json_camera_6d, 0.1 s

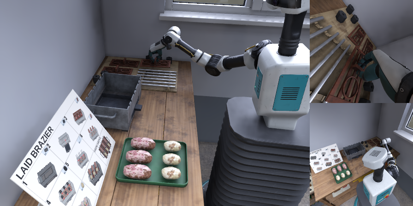R 3 -282 1593, -1 66 75, -99 -9 7, 7, tips 15 35 124, 24 57 125, 7 58 126, -10 41 58, -21 40 53. Base. Camera 1561, 3 -82 -57
{"arm": {"position": [0.003, -0.282, 1.593], "rotation": [-0.111, 0.745, -0.657, -0.994, -0.089, 0.066], "gripper": 0.007, "thumb": [0.015, 0.035, 0.124], "index": [0.024, 0.057, 0.125], "middle": [0.007, 0.058, 0.126], "ring": [-0.010, 0.041, 0.058], "little": [-0.021, 0.040, 0.053]}, "base": [0.000, 0.000, 0.000]}

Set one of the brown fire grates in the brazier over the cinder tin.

{"arm": {"position": [-0.024, -0.280, 1.534], "rotation": [-0.119, 0.744, -0.658, -0.993, -0.092, 0.075], "gripper": 0.000, "thumb": [0.016, 0.050, 0.119], "index": [0.023, 0.050, 0.123], "middle": [0.006, 0.050, 0.122], "ring": [-0.010, 0.041, 0.058], "little": [-0.021, 0.040, 0.053]}, "base": [0.000, 0.000, 0.000]}
